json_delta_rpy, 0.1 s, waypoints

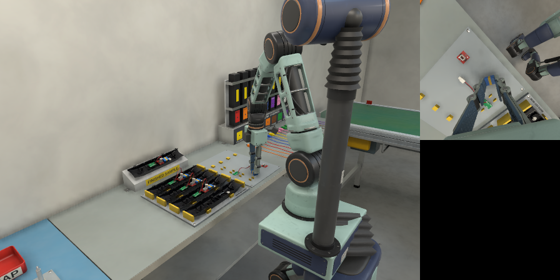R 362 -206 838, 0 0 -100, -88 47 0, 25. Base. Camera -306 800 1448, 63 -68 -37, -74 -67 -3

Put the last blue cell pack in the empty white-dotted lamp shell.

{"arm": {"position": {"x": -0.3, "y": 0.6, "z": 14.5}, "rotation": {"roll": -0.4, "pitch": -0.4, "yaw": 0.6}, "grip": 0.11}, "base": {"forward": -0.4, "left": 0.1, "turn_left": 0.0}}
